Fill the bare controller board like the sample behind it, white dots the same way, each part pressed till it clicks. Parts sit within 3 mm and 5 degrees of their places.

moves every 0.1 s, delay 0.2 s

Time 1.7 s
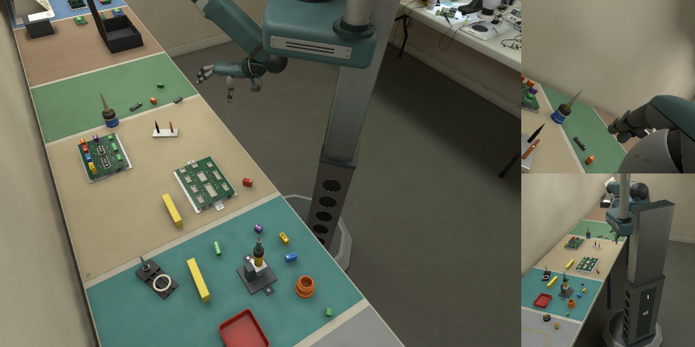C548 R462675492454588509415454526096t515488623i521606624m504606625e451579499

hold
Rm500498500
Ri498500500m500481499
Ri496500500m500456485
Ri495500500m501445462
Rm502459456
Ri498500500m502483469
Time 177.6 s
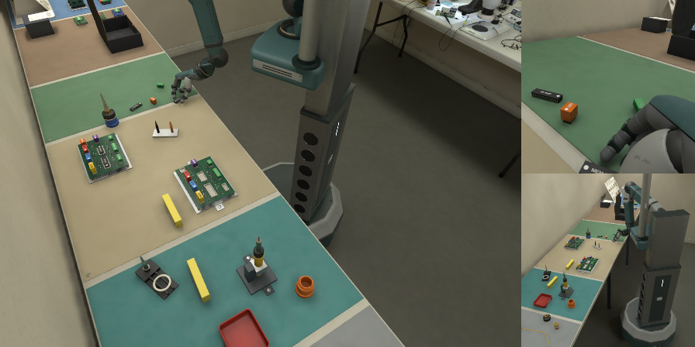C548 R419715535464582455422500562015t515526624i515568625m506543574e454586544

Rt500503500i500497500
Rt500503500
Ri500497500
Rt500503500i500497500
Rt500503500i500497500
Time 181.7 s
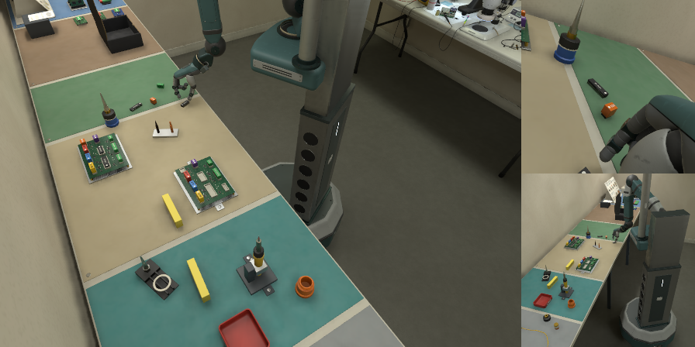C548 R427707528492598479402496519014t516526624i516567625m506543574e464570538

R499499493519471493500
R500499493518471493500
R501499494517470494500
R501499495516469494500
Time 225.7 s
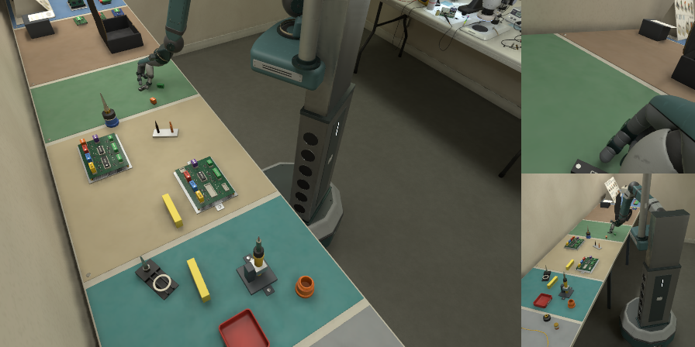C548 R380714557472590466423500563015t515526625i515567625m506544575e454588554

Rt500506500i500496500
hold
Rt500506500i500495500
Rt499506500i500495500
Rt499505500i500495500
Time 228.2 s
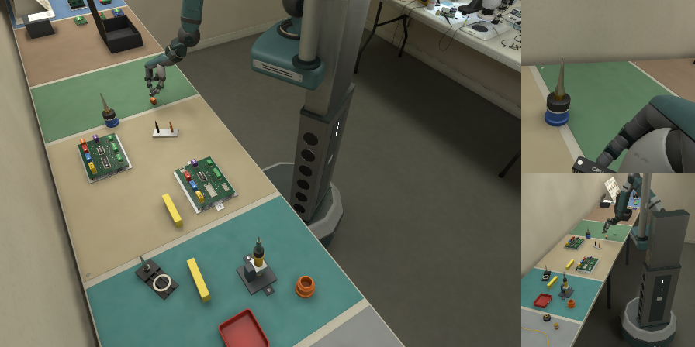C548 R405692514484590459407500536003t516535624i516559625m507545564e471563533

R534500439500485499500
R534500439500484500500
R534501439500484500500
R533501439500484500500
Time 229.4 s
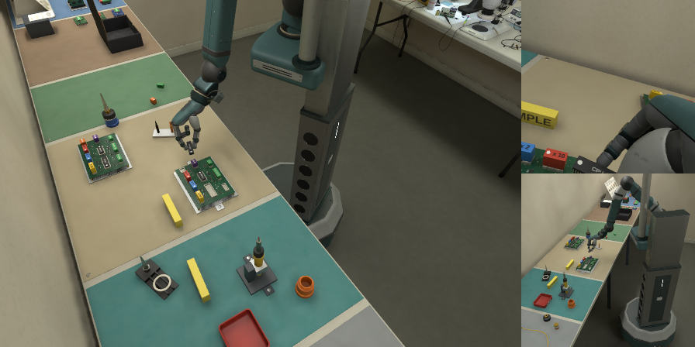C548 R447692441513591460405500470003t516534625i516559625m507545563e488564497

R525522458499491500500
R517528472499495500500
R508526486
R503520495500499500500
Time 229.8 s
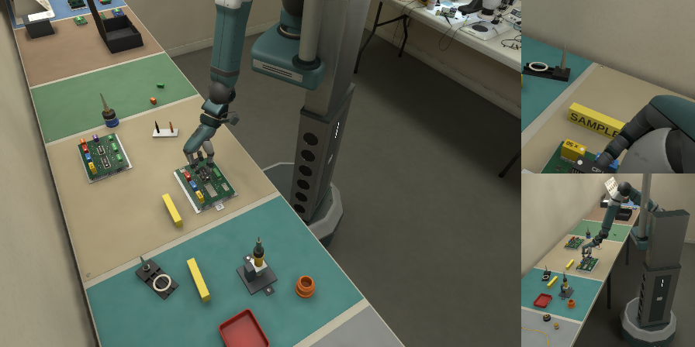C548 R460698420519591464411500454003t516534625i516559625m507545563e493571485

R501510499t501508498i501493498m500500499
Rt501505499i501496499m500499500
R500500500t501504499m500499502
Rm500499503
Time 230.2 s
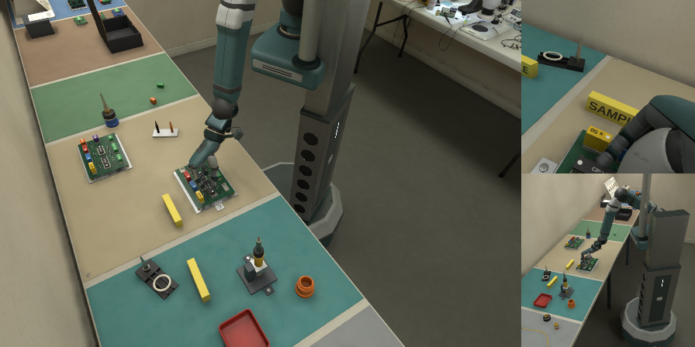C548 R462707416520591464412500452003t516534625i516559625m507545563e492579480

Ri500496499m500500503
R501500501500499500500
R502501501501499501500
R501503500
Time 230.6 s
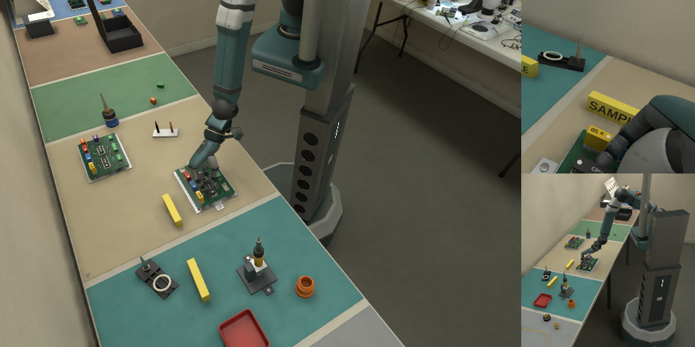C548 R462707416520591464412500452003t516534625i516560625m507544566e492579480

R500505500
R500505500500500500500
R500505501
R500504501
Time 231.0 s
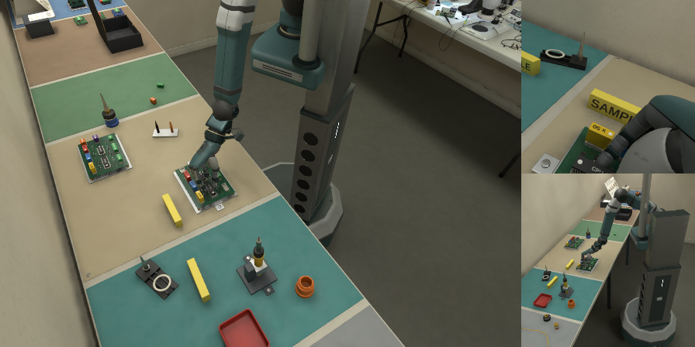C548 R462708416520591465413500451003t516534625i516560625m507544566e492580479

R500503500
hold
Rt500505498i501495498m500500501
Rt500506498i501494498
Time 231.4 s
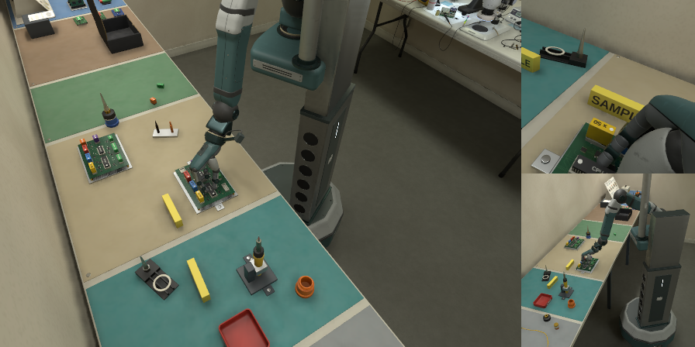C548 R462710416520591465413500451003t516534625i516560625m507544566e492581479

Rt500507498i501493498m500500499
Rt500506499i501495499
Rt500502500i500498500m500500499
Rt500499500i500501500m500500501
Rt500497500i500503500
Rt500495500i500505500
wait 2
Ri499500500
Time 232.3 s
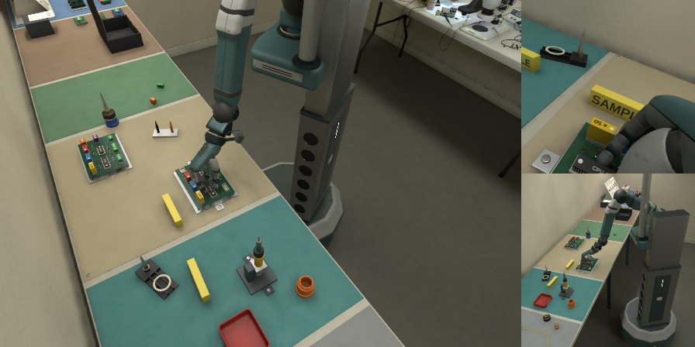C548 R462710416520591465413500451007t516531625i516562625m507544567e492581479

R500499500i500499500
R500497500
R500494501t500499500m500500501
R501491503i500501500m500500502
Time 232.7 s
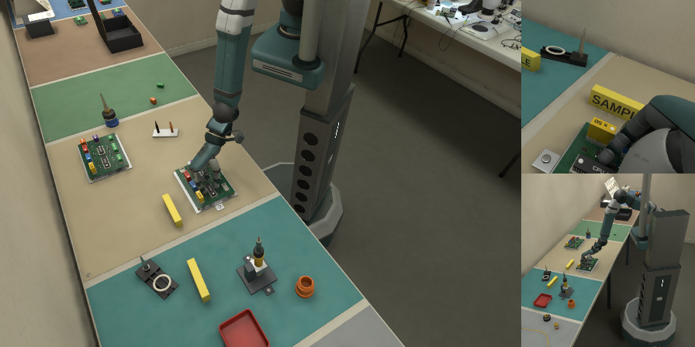C548 R462710416520591465413500451010t516529625i516564625m507544567e492581479

R502491505t499499500
R502494504i499501500m500500502
Rm500500502
hold
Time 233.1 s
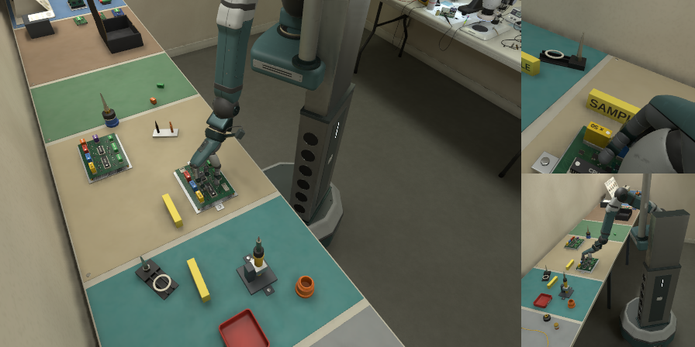C548 R463707417520591465413500451012t516528625i516565625m507544569e493578480

Rm499500502
Rt500506500i504497500m499499503
Ri505493500
Ri505493500
hold
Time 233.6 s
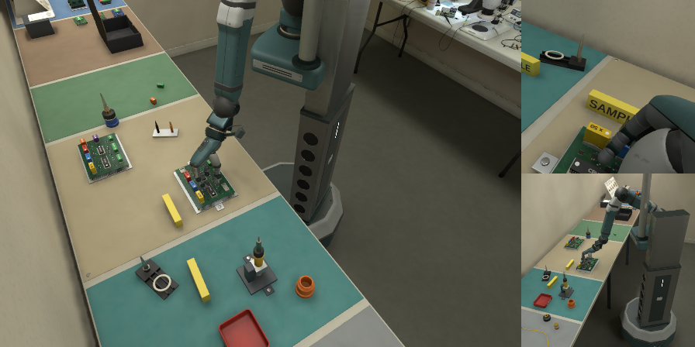C548 R463706417520591465413500451008t515531625i517564626m506543572e493578480

hold
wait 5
R502501503
R504502506
R503502505
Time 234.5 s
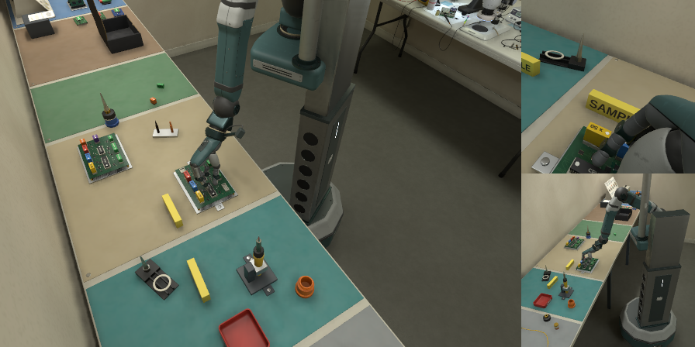C548 R463706417520591465413500451002t515534625i521558626m506543573e493578480

R501503502
R500508500
R500514500
R501517501i500502501
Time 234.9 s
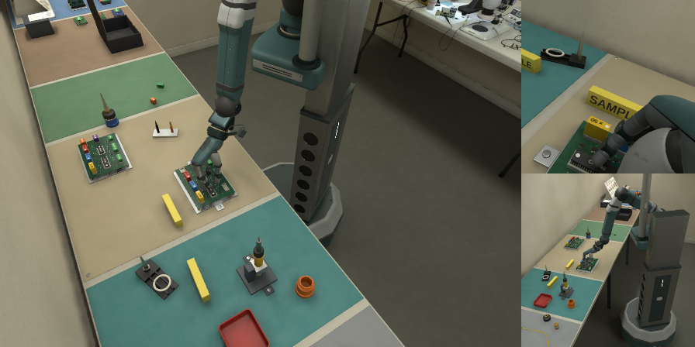C548 R464707419520591465413500451002t515534625i521558626m506543573e493578480

R503521502i500506502
R503521502i500510503
R504518503i499515504
R504509503i499517505
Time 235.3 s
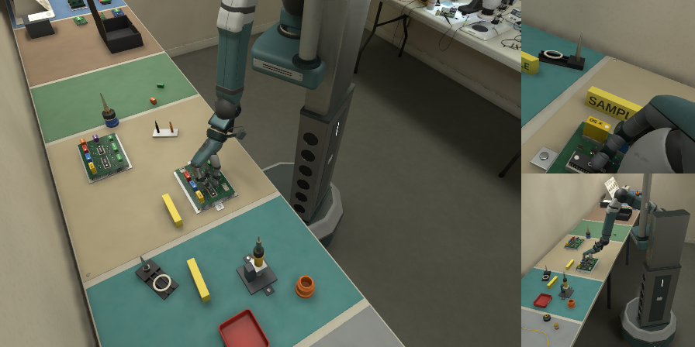C548 R463709418518591462413497451000t515534625i521553624m506543573e492580479

R503499502i498517504
R502497501i498516504
R500496500i499514503
Ri501498500
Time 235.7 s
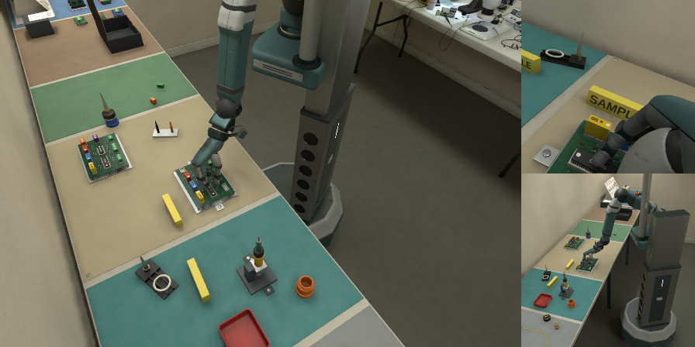C548 R464708419519591464413499451003t515534625i520560626m506543573e492579480

R500498500i502489498
Ri501487497
hold
R500498500t500495500i497500499m500501501
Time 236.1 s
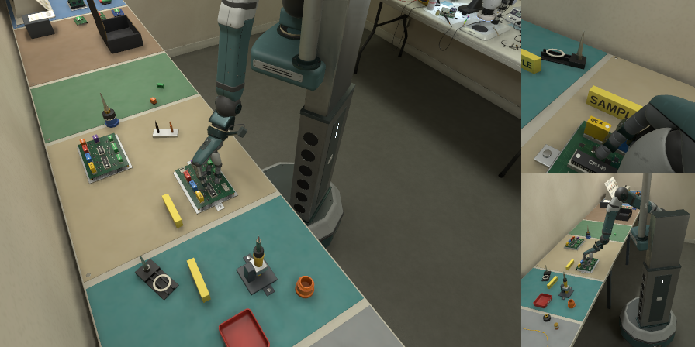C548 R464707419520591465413500451006t515534625i521567628m506543573e493578480

R500490501t500492500i495508500
R499483504500501499500
R491484520501506496500i497505500
R483489539502513493500
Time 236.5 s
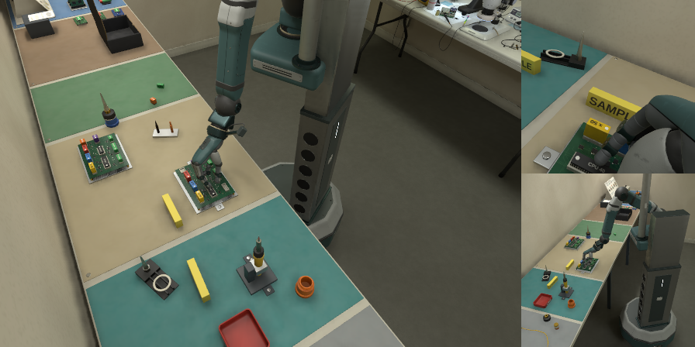C548 R464705419520591465413500451008t515530625i518562626m506544574e493576481

R478496551503517491500
R476500555503519490500
R475502557503521489500
R474503558502522489500
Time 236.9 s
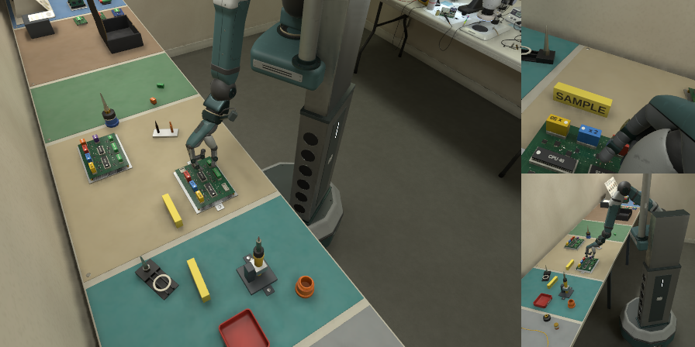C548 R458700433522590463407509466015t515526625i515567626m506544574e491569489

R474503559502522490500
R474502559502523490500
R474502558502524490500
R475503558501524490500
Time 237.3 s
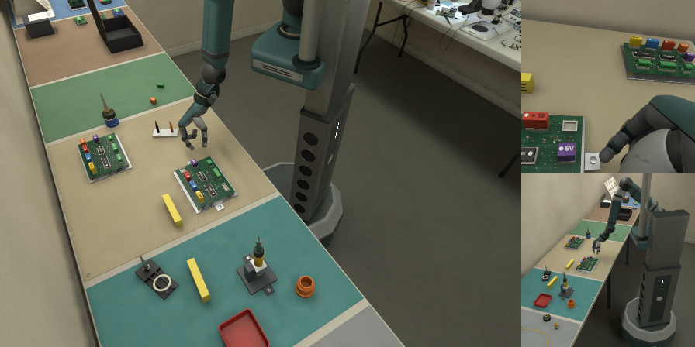C548 R448701457524588459403525497015t515526625i515567626m506544574e484565500

R474503558501524491500
R474502559501524491500
R475502559500524491500
R475502559500525491500
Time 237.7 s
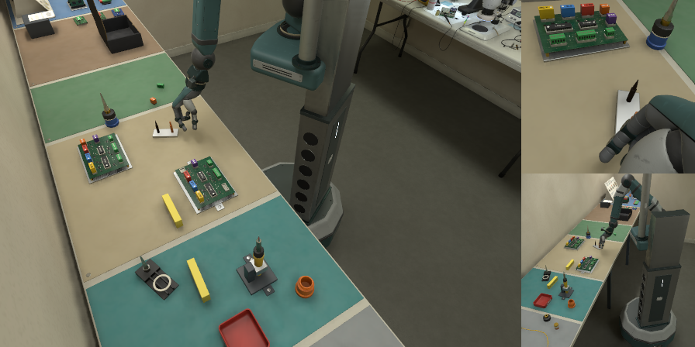C548 R438702480520585452413538530015t515526625i515567626m506544574e477563512

R475503559500525491500
R476503559500525491500
R476502559499525491500
R476502559499524492500
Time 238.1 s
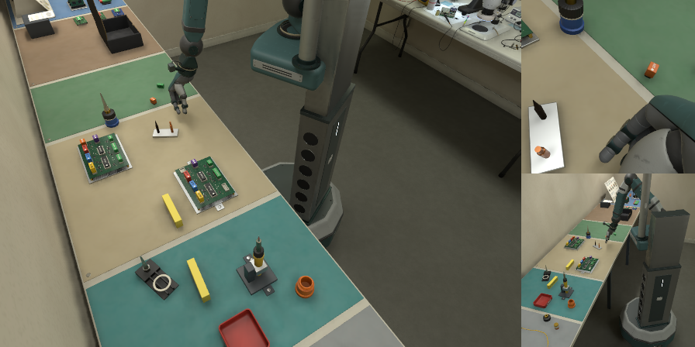C548 R428703503513583446435548559015t515526625i515567626m506544574e472563525

R476502559499524492500
R476503559499524491500
R476502558499524491500
R477502557498523492500
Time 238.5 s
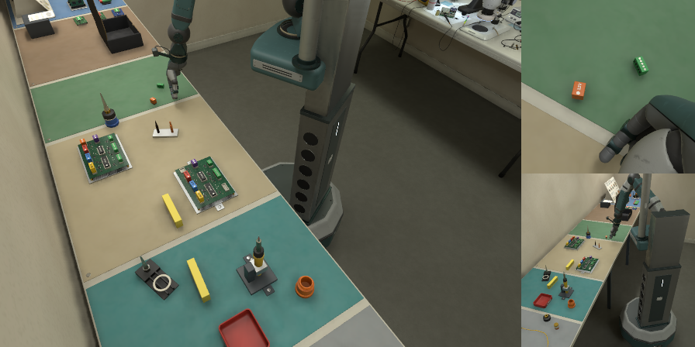C548 R417703527503581442467556576015t515526625i515567626m506544574e467566539

R478502554499521493500
R481502548499518493500
R486502535499513495500
R491501522499508497500
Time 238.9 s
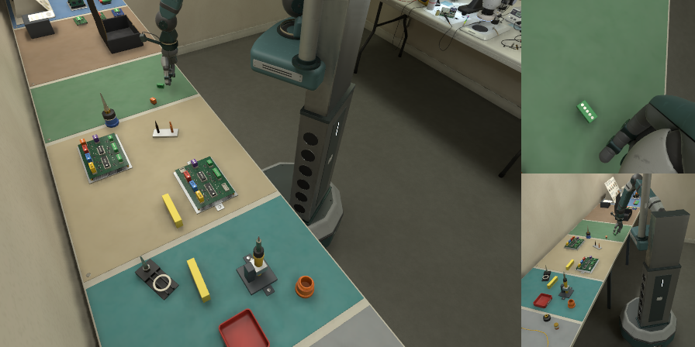C548 R407704551493580440501560580015t515526625i515567626m506544574e463572552

R496500510500504499500
R499500503
hold
hold
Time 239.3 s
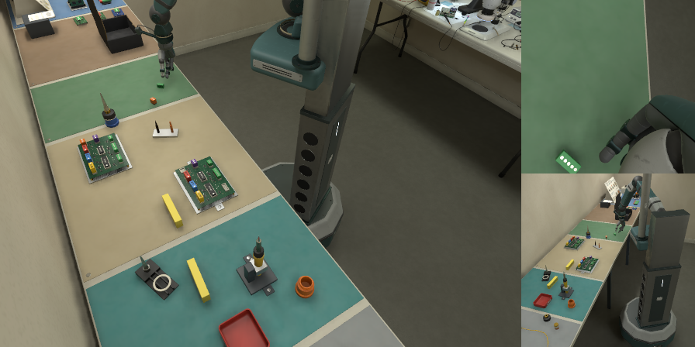C548 R403705562489580441515560578015t515526625i515567626m506544574e461576558

Rt504484500i505487499m500497491
Rt504479500i505479493
Ri503479492m500497492
Ri500487493
Ri500491493
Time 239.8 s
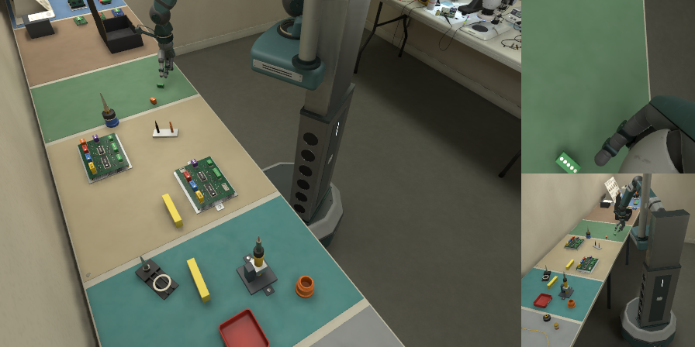C548 R403705562489580441515560578020t518514625i520555624m506542567e461576558

Ri500494494
Ri500495494
Ri500497496
hold
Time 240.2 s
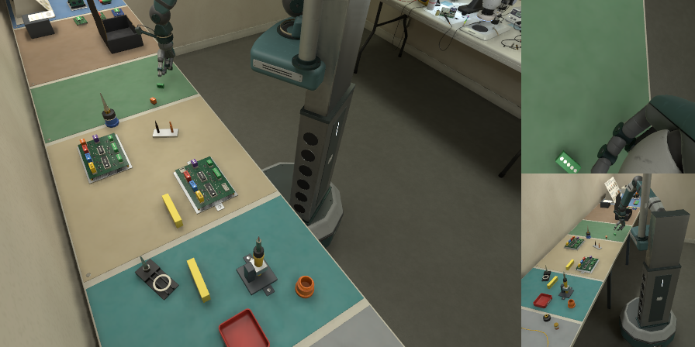C548 R403705562489580441515560578020t519505625i520540614m506540564e461576558

hold
R496507500
R493515501
R490523501500501500500
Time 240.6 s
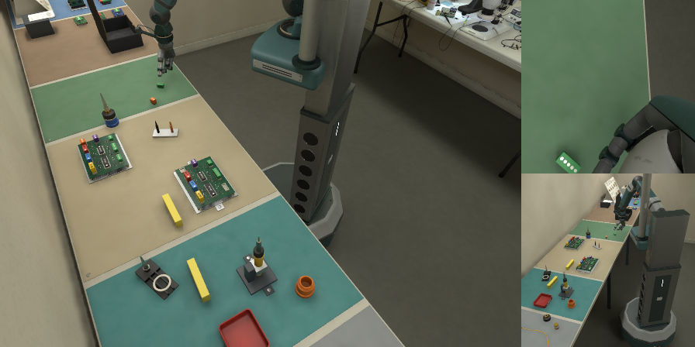C548 R403705562489580441515560578018t519505625i520537610m506540564e461576558

R490526501
R494523501t500499500
R498515500
R500507500
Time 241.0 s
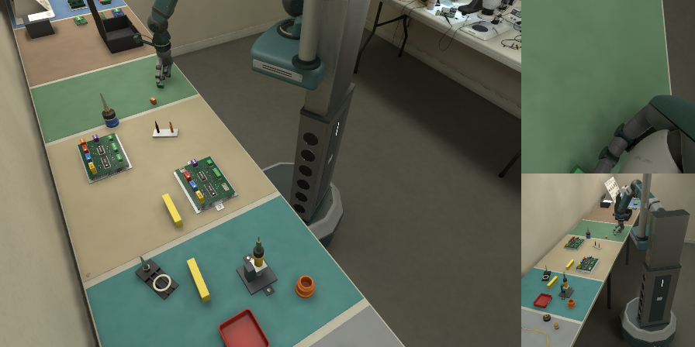C548 R399715562489580441516560578019t519505625i520537610m506540564e457584559

R500502500
hold
hold
Rt499507500
Rt497507500
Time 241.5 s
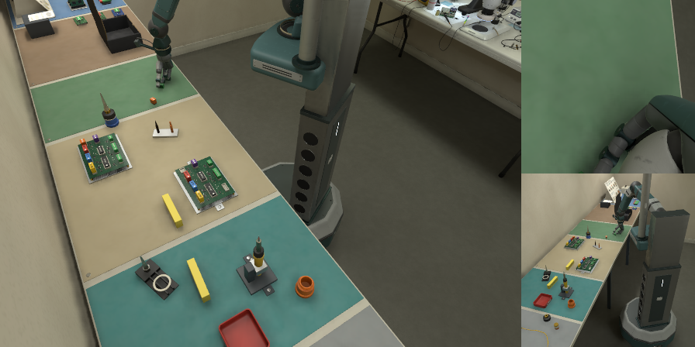C548 R398718562488580441516560578019t519504625i520537610m506540564e455587559

Rt497507500
Rt498506500
Rt500506500
hold
Rt501505500
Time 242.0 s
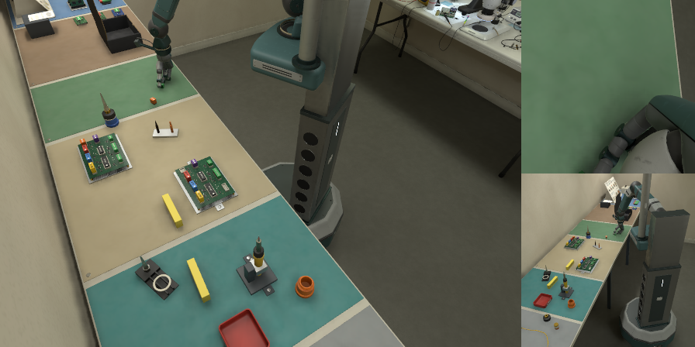C548 R398718562488580441516560578012t516512625i520537610m506540564e455587559

Rt502506500i500499499
hold
Ri500498498
hold
hold
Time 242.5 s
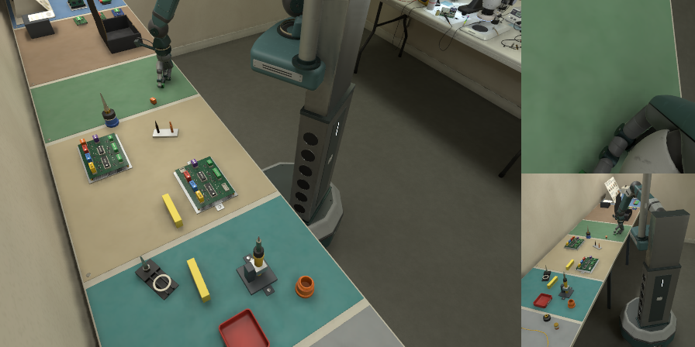C548 R398718562488580441516560578009t517514625i520537610m506540564e455587559

R499501500500497500500
R498501501500493500500
R497501501500487500500
R496501501500482500500
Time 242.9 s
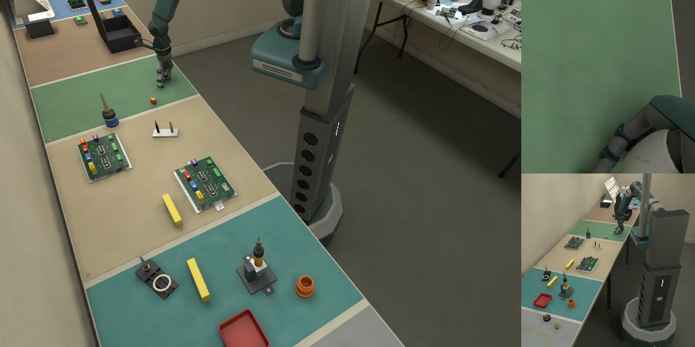C548 R398718562488580441515560578009t517514625i520537609m506540564e455587559

R495501501500478500500
R494501500500474500500
R494501500500472500500
R494501499500471500500
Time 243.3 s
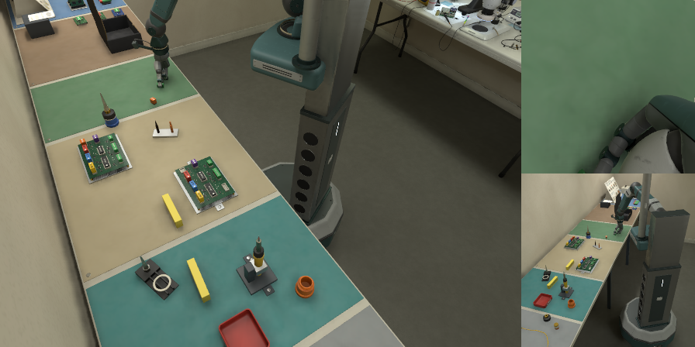C548 R397718562501580440498560580009t518514625i520537609m506540564e455589559

R494500498500471500500
R494501498500472500500
R495501498500476500500
R496500498500480501500
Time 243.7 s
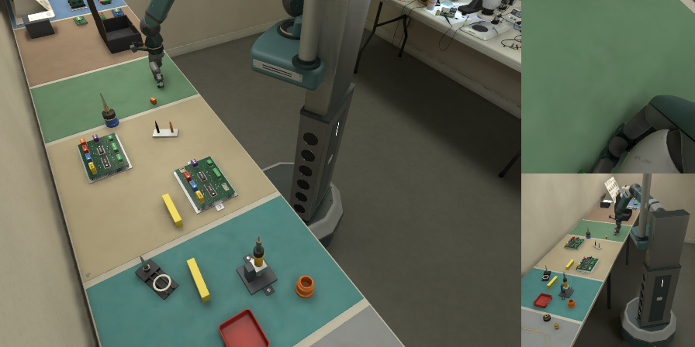C548 R396718562528580447463560571010t518514625i520536609m506540564e453593559

R497500498500485500500
R498501498500490500500
hold
hold
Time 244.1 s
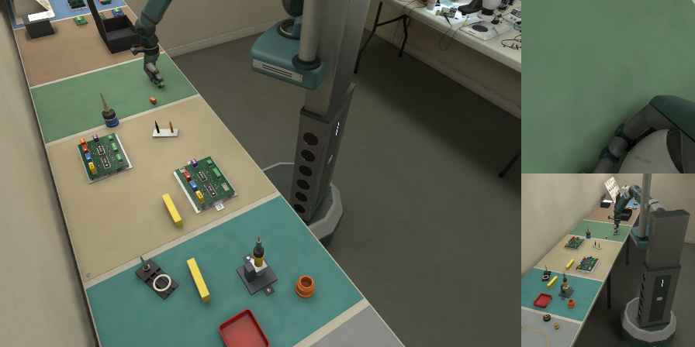C548 R394718562543580458443560556009t518514625i520537609m506540564e452596559

hold
Rt502494500i500500501
hold
Rt502494500
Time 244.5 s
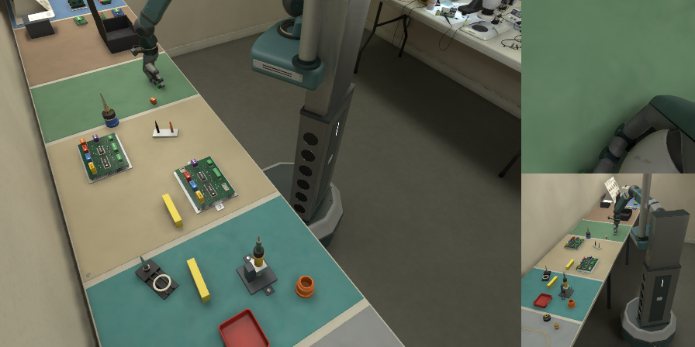C548 R394718562545580459441560554010t518514625i520536609m506540564e452596558

Rt502494499
Rt500495500
Rt499497500
hold
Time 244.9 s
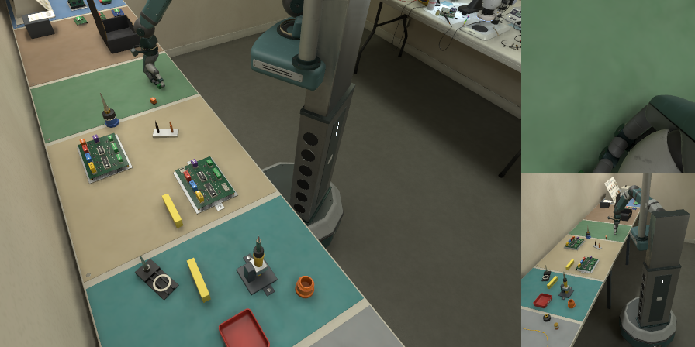C548 R394718562544580459441560554017t520506625i520536610m506540564e452596558

Rt499499500
Rt499499500
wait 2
R500493500t496505499i497522513m500503510
R500485500t496511500i495531516
R500479501t497514500
R500478501t499518500
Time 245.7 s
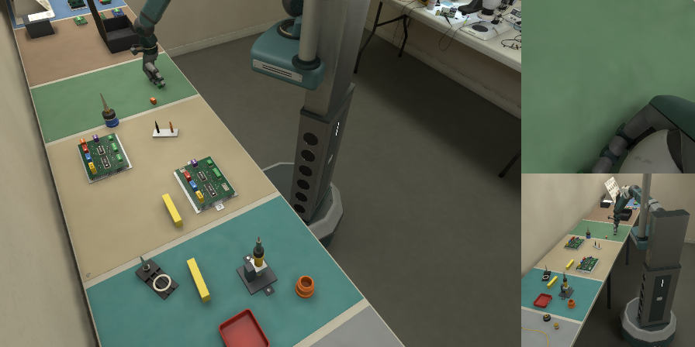C548 R394716562544580459441560554024t517506625i519548618m506541569e452595558

R500484500500500502500t500514498i500495498m500501500
R501491499501501505500t502524494i503480493m500500497
R503496498502502510500t500503500i499503500m500500501
R504498498503504515500
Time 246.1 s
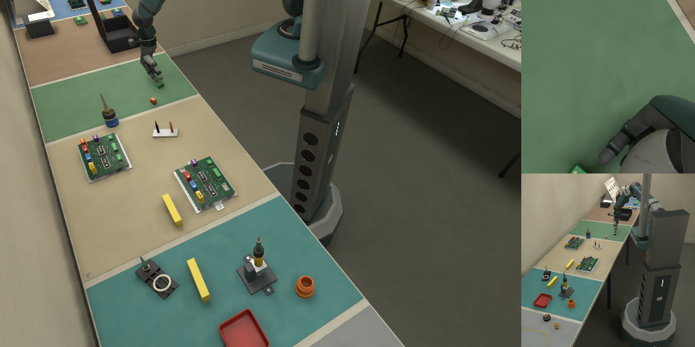C548 R394708562542581460440558554013t515525624i516562624m506543574e454589558

R506499497503505521500m500500502
R507499496503505525500
R508499496503506526500
R507500496502506526500i500501500
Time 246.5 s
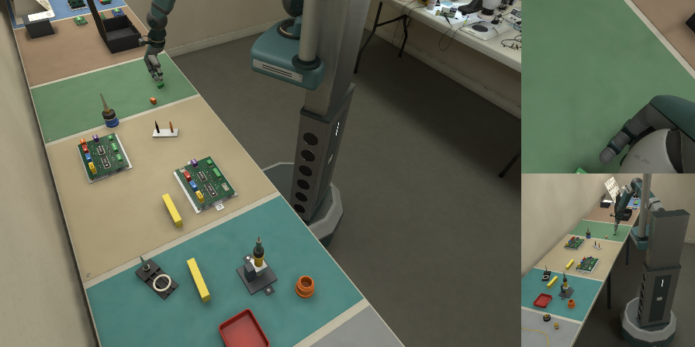C548 R395708561518590461431540560013t515527624i515567625m506543575e459580557

R506500497501505525500
R505501497501504523500
R504507497500503517500
R502512498500502511500
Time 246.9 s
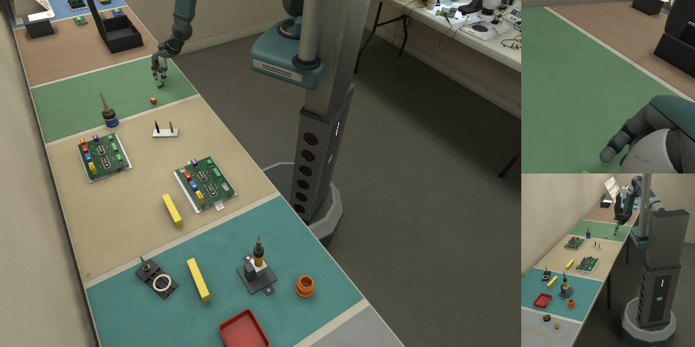C548 R397708560481591464426511567015t515526624i515568625m506543575e461575556

R501513499500501506500
R500511500
R499506500
hold
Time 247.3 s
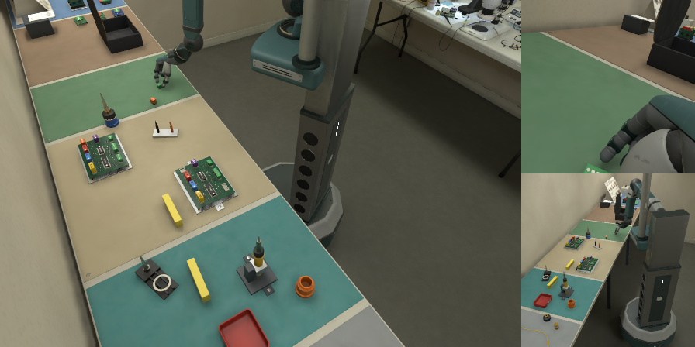C548 R397712559467588465427500568015t515526624i515568625m506543575e458581556

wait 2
Rt500505500i500496500
hold
Rt500505500i500496500
Rt500504500i500496500
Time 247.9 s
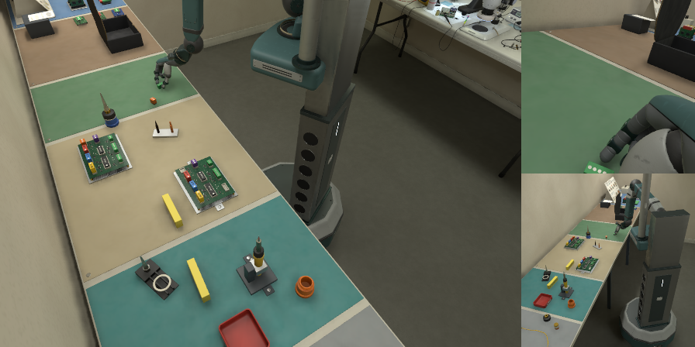C548 R397713559467587465427500568013t515527624i515567625m506543575e457583556

Rt500504500i500496500
Rt500504500i500496500
Rt500504500i501496500
Ri501496500
